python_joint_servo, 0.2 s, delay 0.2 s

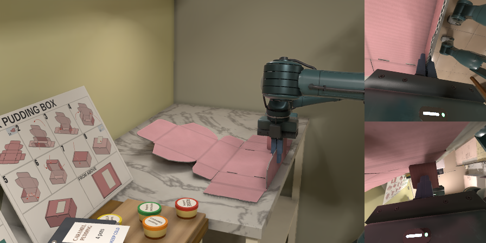R joints 35 56 -52 94 132 -63 91, 416 -152 47, -7 93 -37, -100 -7 -1, 0. L joints 95 22 -108 107 92 -74 -8, 384 46 49, -3 0 -100, -100 2 3, 2. Torso joints 367. Base. Camera 189 1359 549, 34 -90 -29, -93 -36 1
right.servo_j([0.614, 0.983, -0.909, 1.645, 2.297, -1.093, 1.590])
right.gripper.move(0.000)
left.servo_j([1.653, 0.392, -1.876, 1.872, 1.601, -1.291, -0.137])
left.gripper.move(0.002)
torso.move(0.367)
base.move(0.000, 0.000, 0.000)

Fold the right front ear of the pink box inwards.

right.servo_j([0.663, 0.842, -0.960, 1.641, 2.223, -1.080, 1.652])
left.servo_j([1.645, 0.370, -1.883, 1.849, 1.607, -1.297, -0.145])
left.gripper.move(0.000)
base.move(0.000, 0.000, 0.001)
